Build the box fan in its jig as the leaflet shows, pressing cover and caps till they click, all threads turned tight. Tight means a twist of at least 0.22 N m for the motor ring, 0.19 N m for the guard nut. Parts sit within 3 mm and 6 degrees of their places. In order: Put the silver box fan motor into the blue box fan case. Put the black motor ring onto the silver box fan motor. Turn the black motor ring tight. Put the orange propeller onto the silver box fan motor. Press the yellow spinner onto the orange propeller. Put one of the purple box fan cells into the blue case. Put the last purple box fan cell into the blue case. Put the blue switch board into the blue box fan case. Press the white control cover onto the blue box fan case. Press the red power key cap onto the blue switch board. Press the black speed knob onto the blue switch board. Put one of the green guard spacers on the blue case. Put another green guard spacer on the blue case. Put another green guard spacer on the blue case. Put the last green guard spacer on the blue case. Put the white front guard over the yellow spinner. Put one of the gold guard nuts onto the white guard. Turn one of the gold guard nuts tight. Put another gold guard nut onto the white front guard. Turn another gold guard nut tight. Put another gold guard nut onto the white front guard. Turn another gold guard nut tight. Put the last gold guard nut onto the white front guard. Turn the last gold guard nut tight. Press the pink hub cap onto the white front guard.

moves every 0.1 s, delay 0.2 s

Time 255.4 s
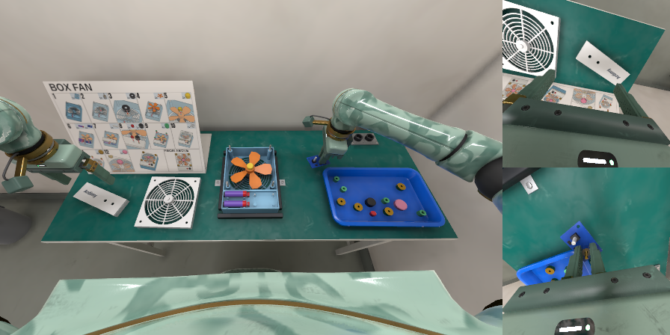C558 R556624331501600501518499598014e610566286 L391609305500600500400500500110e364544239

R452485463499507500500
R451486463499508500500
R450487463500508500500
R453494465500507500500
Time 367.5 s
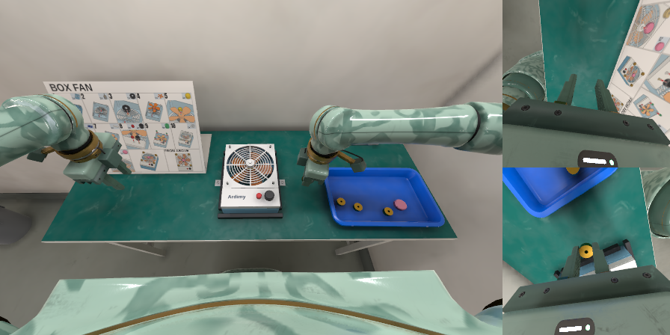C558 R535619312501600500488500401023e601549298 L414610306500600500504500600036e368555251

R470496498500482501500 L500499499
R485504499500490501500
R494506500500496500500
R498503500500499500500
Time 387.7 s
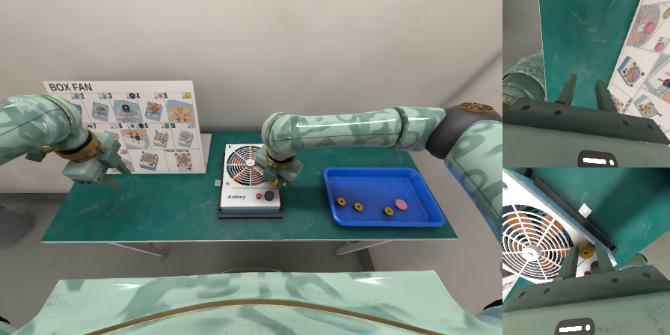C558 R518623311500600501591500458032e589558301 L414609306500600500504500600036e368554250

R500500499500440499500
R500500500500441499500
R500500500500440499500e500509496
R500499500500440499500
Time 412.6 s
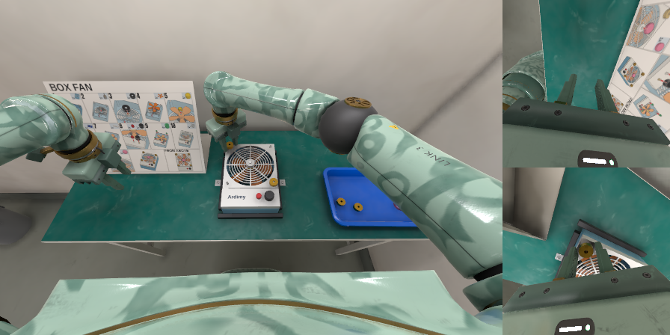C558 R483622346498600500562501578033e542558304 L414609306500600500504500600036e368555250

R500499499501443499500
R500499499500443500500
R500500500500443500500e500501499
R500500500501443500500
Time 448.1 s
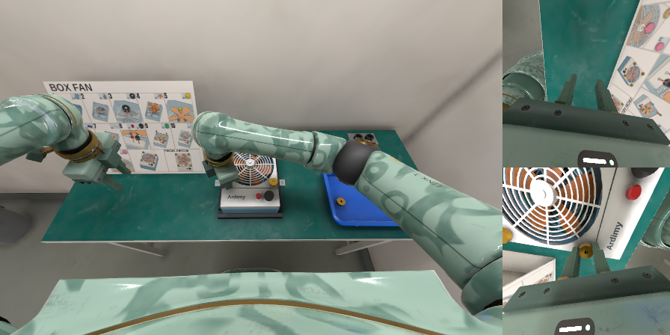C558 R483622311500600500541500409024e553576299 L414609306500600500504500600036e368555251

R500502500500549500500
R500502500500558500500
R500502500500560500500e501495503
R500502501500560500500
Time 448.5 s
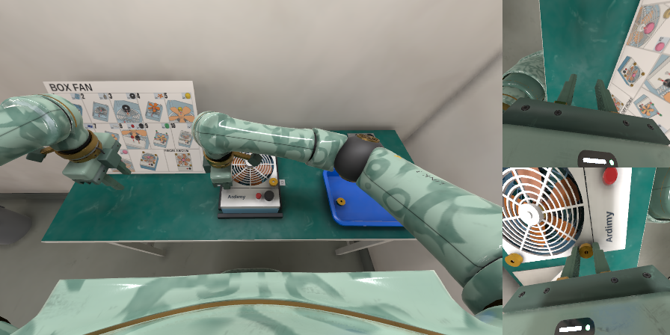C558 R483622311500600500485500401024e554573301 L414609306500600500504500600036e368555251

R500502501500560500500
R500502501500559500500
R500502501500559500500
R501502501500561500500
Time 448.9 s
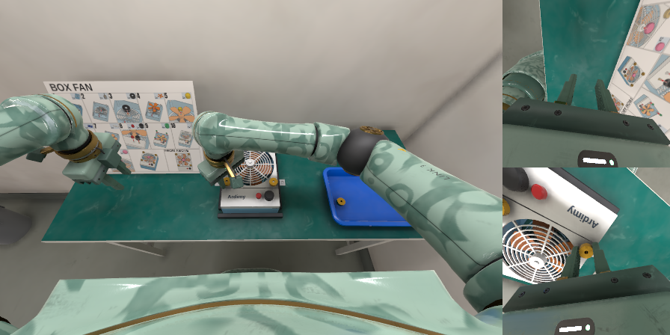C558 R483622311500600500414500449024e555569302 L414609306500600500504500600036e368555251

R501502501500561500500e501494503
R501502501500560500500
R501502501500560500500
R501502501500559500500
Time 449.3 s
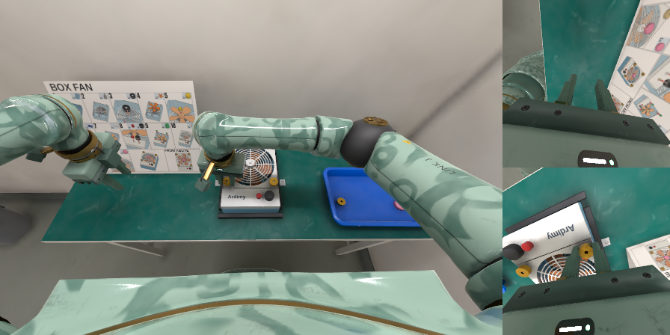C558 R483622311500600500407500536024e555566304 L414609306500600500504500600036e368555251

R502502501500560500500
R502502500500560500500
R502502500500560500500e500493502
R502502500500560500500
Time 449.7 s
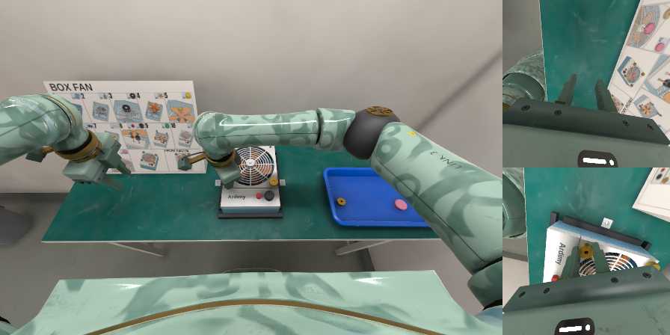C558 R483622311499600500468500595024e555561306 L414609306500600500504500600036e368555251

R502502500500559500500
R502502500500560500500
R502502499500561500500
R501502499500561500500
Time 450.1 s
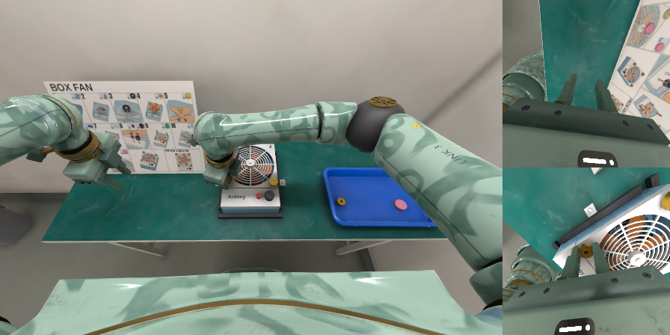C558 R483622311499600500554500584024e555557307 L414610306500600500504500600036e368555251

R501502499499560500500
R501502499499559500500
R501502499500560500500e498493502
R501502499500560500500
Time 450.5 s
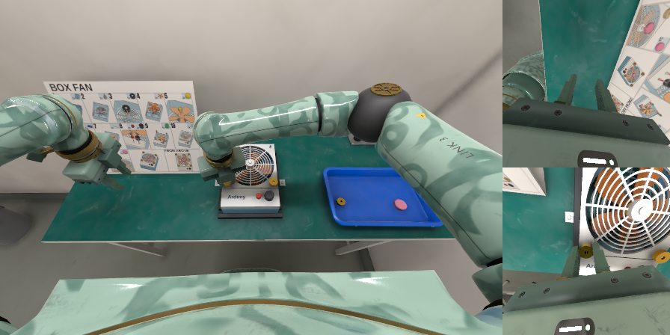C558 R483622311500600500599500511024e553551308 L414610306500600500504500600036e368555251

R501502499500556500500
R500502499500535500500
R500502500500513500500
hold
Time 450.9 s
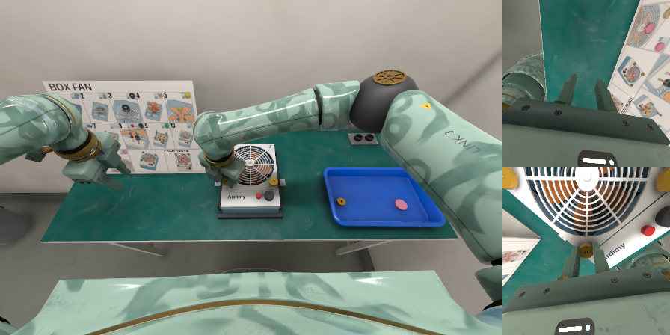C558 R483622311500600500581500441024e552547309 L414609306500600500504500600036e368554250

hold
R500502499500500500510
R500502499500501500509
hold
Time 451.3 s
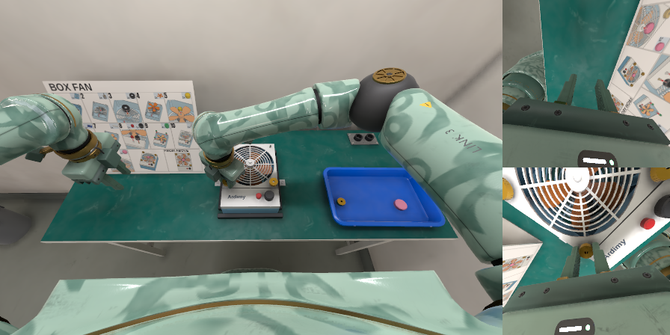C558 R483622311500600500579500439034e552547309 L414609306500600500504500600036e368554250

hold
R501499500500486500500
R501500500500462500500
R500500500500446500500
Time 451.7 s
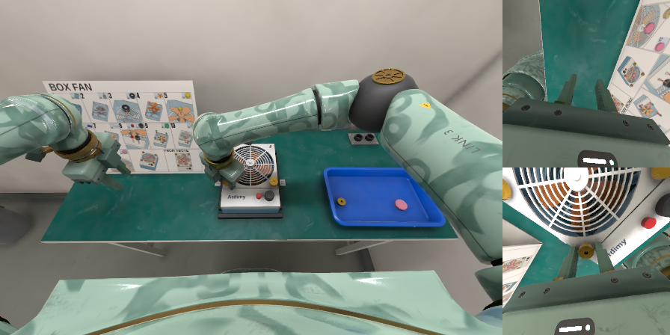C558 R483622311500600500584500445033e552548308 L414609306500600500504500600036e368554250

R500499499500442500500
R500499499500440500500
R500500500500440500500
R501500500500440500500e502513497
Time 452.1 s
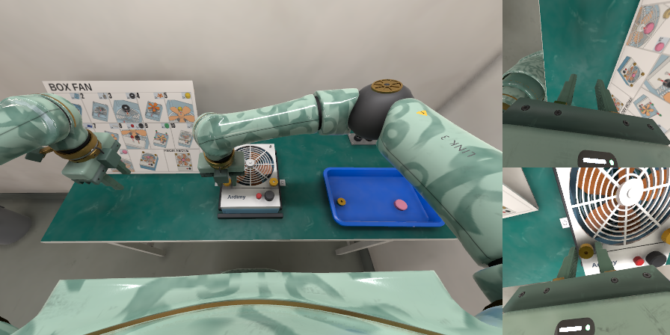C558 R483622311500600500597500526033e554553308 L414609306500600500504500600036e368554250

R500500500500440500500
R500500499500440499500
R500500500500440499500
R500499500500441500500e501513496
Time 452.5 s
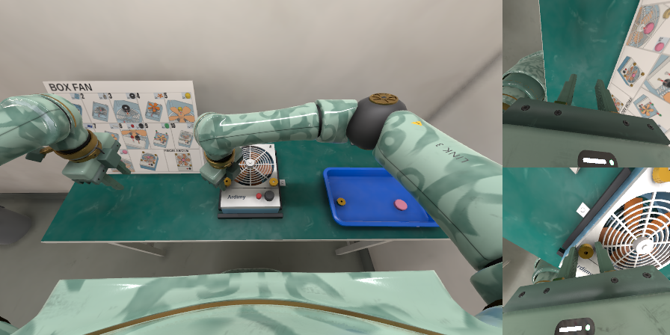C558 R483623311500600500539500592033e554558307 L414609306500600500504500600036e368554250

R501500500500441500500
R501500500500441500500
R500499499500441500500
R500499499500440500500
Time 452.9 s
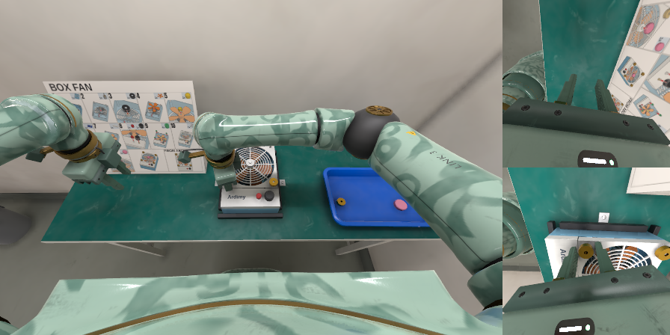C558 R483623311500600500453500588033e555563305 L414609306500600500504500600036e368554250

R500499499500440500500
R500500500500440500500
R500500500500441500500e500512495
R500500500500441500500
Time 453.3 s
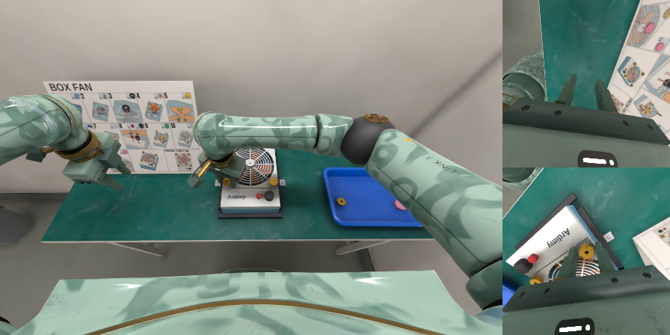C558 R483622311500600499402500518033e555566304 L414609306500600500504500600036e368554250

R500500499500440501500
R500499500500440501500
R500499500501440500500
R500499499501440500500
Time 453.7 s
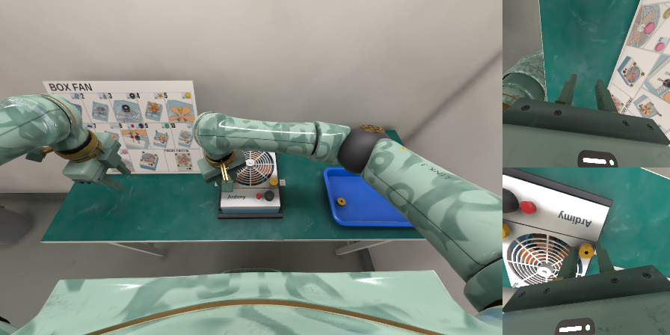C558 R483622311500600499425500434033e555571302 L414609306500600500504500600036e368554250

R500500499500441500500e499511494
R501500500500455500500
R501500500500478500500
R500499500500494500500
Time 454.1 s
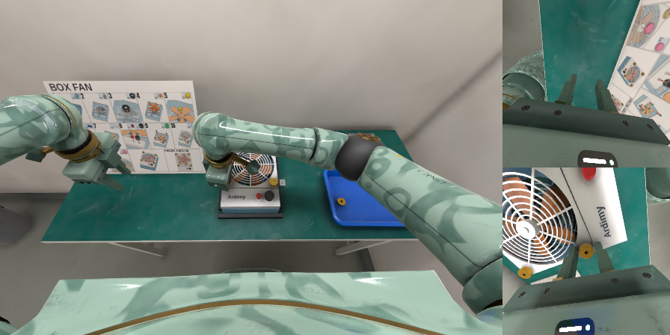C558 R483622311500600500497500400033e554574300 L414609306500600500504500600036e368554250

hold
hold
R500500500500500500467
hold
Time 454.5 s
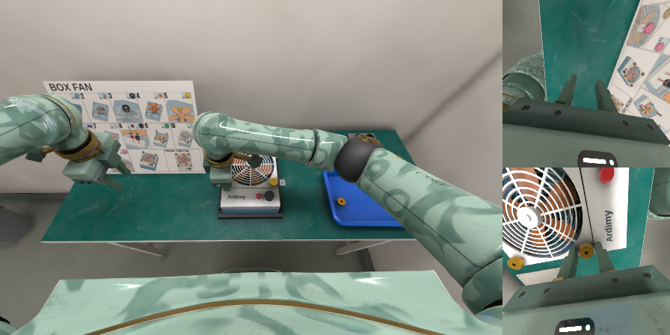C558 R483622311500600500502500400033e554574300 L414609306500600500504500600036e368554250

hold
hold
R501500500500514500500
R501500500500538500500
R501500500500554500500
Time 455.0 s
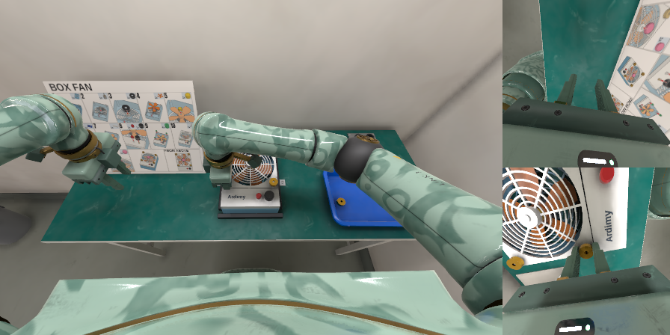C558 R483622311500600500500500400024e554574300 L414609306500600500504500600036e368554250

R501500500500559500500
R501500500500560500500e501493503
R501500500500560500500
R501500500500559500500
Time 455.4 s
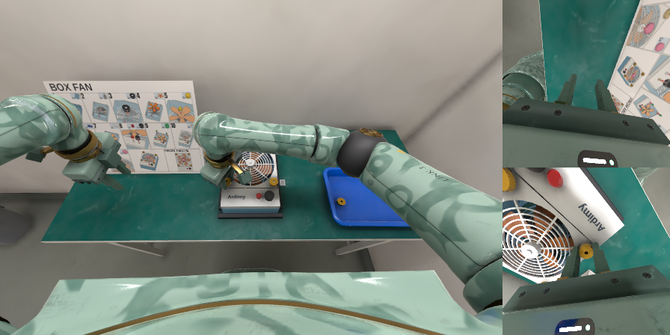C558 R483622311500600500429500430024e555570302 L414609306500600500504500600036e368554250

R501500500500560500500
R501500500500561500500
R501500500500560500500
R501500500500559500500e500493503
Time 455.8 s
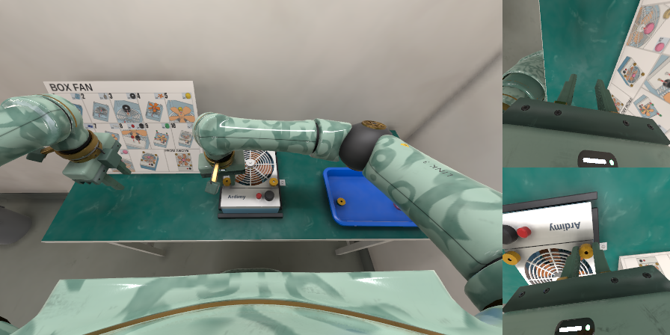C558 R483623311500600500401500512024e555566304 L414610306500600500504500600036e368555251

R501500500500559500500
R501500500500560500500
R501500500500560500500
R501500500500560500500
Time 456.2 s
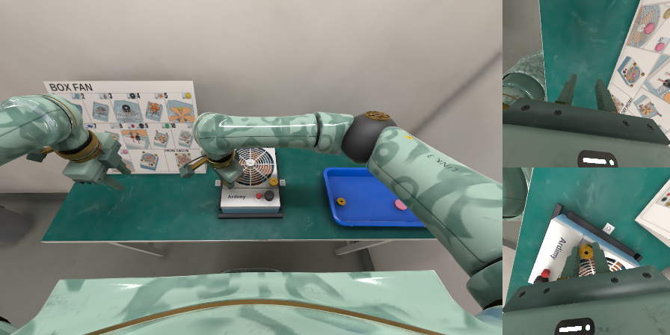C558 R483623311500600500447500585024e555562305 L414610306500600500504500600036e368555250

R501500500500560500500
R501500500500559500500e500492503
R501500500500560500500
R501500500500560500500
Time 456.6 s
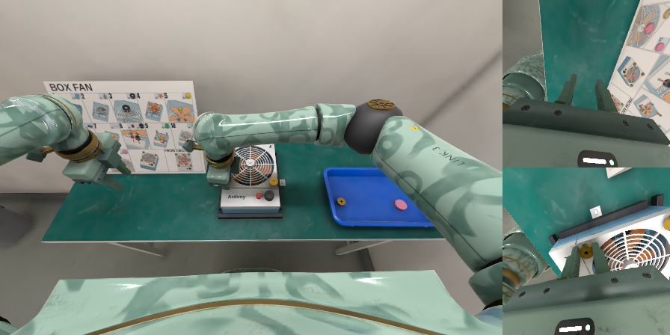C558 R483623311500600500534500594024e555558307 L414609306500600500504500600036e368555251

R501500500500560500500
R501500500500559500500
R501500500500560500500
R501500500500560500500e498491501
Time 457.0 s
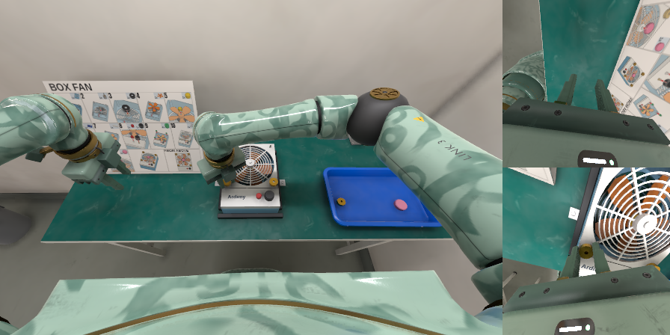C558 R483622311500600500595500532024e554553308 L414609306500600500504500600036e368554250

R501500500500559500500
R501500500500546500500
R501500500500522500500
R501500500500506500500
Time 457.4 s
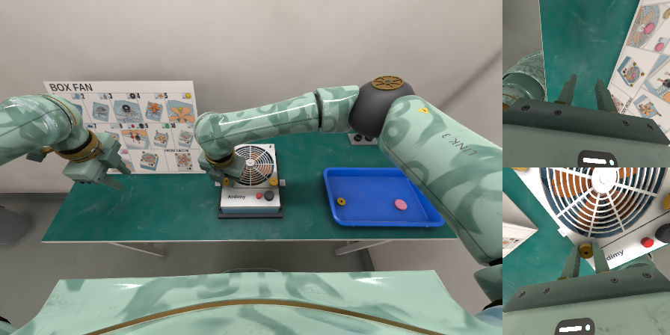C558 R483623311500600500586500448024e553549309 L414610306500600500504500600036e368555251

hold
hold
R501500500500500500510
R501500500500500500509
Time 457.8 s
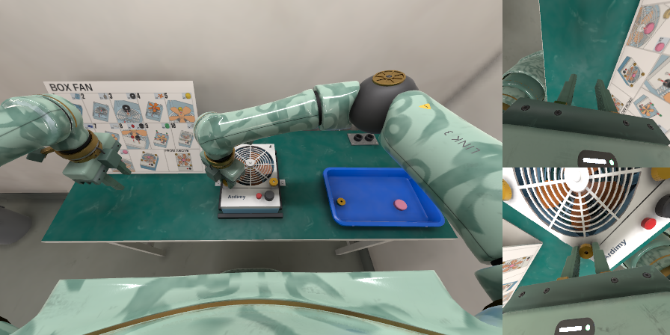C558 R483623311500600500579500439024e553548308 L414610306500600500504500600036e368555251

hold
R500500499500499500500
R500500499500486500500
R500500499500462500500
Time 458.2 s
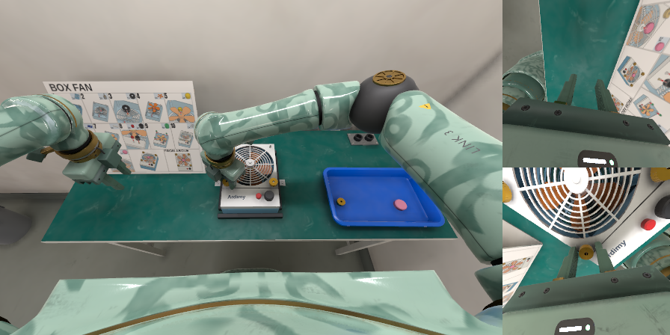C558 R483623311500600500579500439033e553548308 L414610306500600500504500600036e368555250

R500499500500446500500
R500499499500442500500
R500500499500440500500
R500500500500440500500
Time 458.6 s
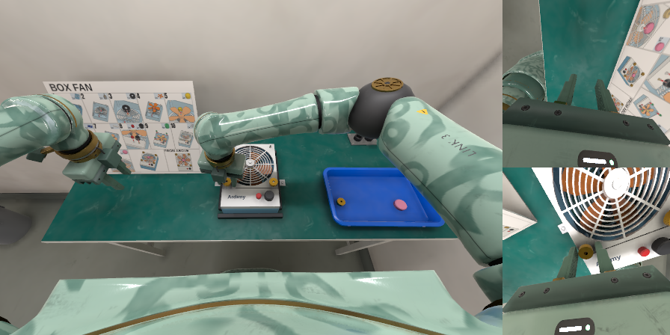C558 R483623311500600500600500504033e554552308 L414610306500600500504500600036e368555250

R501500500500440500500
R500500500500440500500e502514497
R500500499500441500500
R500500499500441500500
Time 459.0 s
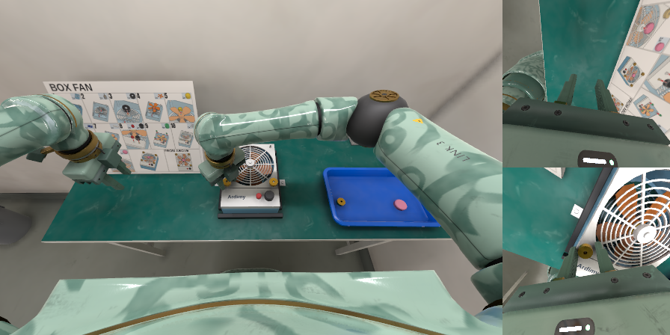C558 R483623311500600500559500581033e554557307 L414609306500600500504500600036e368555250

R500499500501440500500
R500499500501441500500
R500500499500441500500
R500500499500441500500e500513495
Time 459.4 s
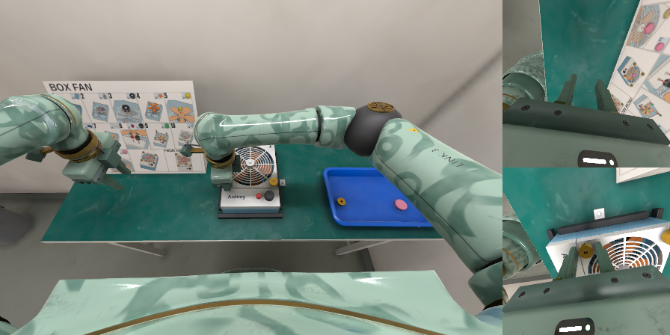C558 R483623311500600500473500596033e555561306 L414609306500600500504500600036e368554250

R500500500500440500500
R500500500500441500500
R500500499500440500500
R500499499501441500500
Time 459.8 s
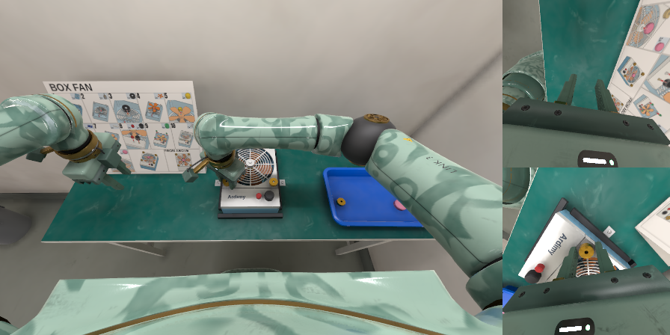C558 R483623311500600499408500539033e555566304 L414609306500600500504500600036e368555250

R500499499501440500500
R500499500500440500500e499511495
R500500500500440500500
R500500500500441500500
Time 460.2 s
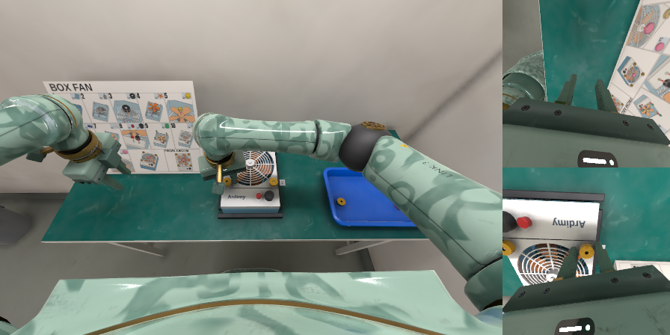C558 R483623311500600500412500452033e555570302 L414609306500600500504500600036e368555250

R500500499500441500500
R500500499500440500500
R500499500500454500500
R501499500500478500500
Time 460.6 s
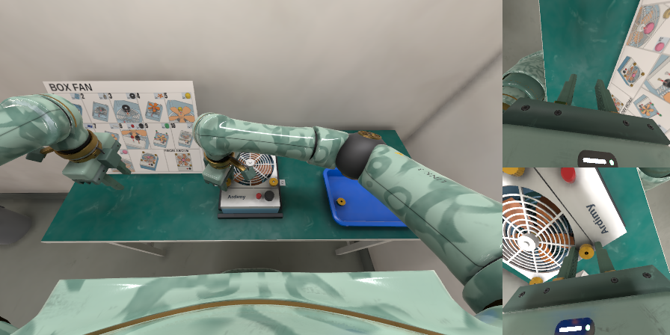C558 R483623311500600500483500402033e554573300 L414609306500600500504500600036e368554250

R501500500500494500500e500504498
hold
hold
hold
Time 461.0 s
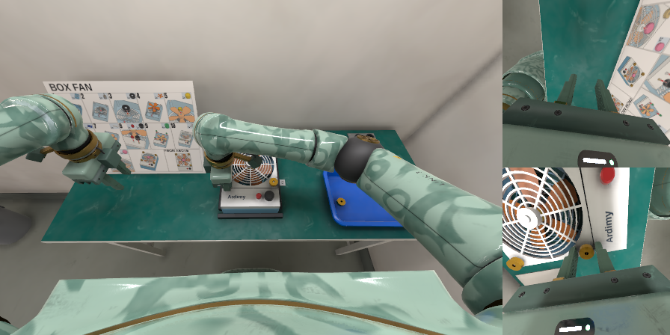C558 R483623311500600500502500400033e554575299 L414609306500600500504500600036e368554250

R500499499500500500467
hold
hold
hold
R500500500500514500500
